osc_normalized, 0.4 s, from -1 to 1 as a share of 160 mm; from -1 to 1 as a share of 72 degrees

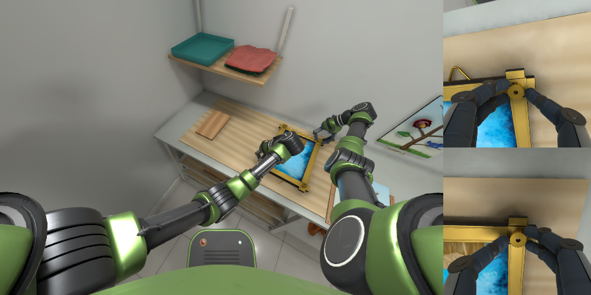R 638 -578 855, -1 -3 -100, -43 -90 3, 21, tips 0 -20 145, 12 19 147, -12 18 147. L 484 -222 855, -3 -2 -100, 71 71 -4, 21, tips 0 20 145, 12 -19 147, -12 -19 146. Base. Head 0 55. Camera 106 -4 1538, 57 0 -82, 0 -100 0

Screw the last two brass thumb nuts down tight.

[0.010, -0.008, 0.001, -0.006, 0.003, -0.498, 0.96, 0.000, 0.049, -0.019, 0.000, -0.029, -0.013, 0.000, -0.043, -0.018, 0.003, -0.009, 0.000, 0.001, 0.002, -0.496, 0.97, 0.000, -0.054, -0.025, 0.000, 0.039, -0.018, 0.000, 0.039, -0.019, 0.000, 0.000, 0.000, 0.000, 0.000]
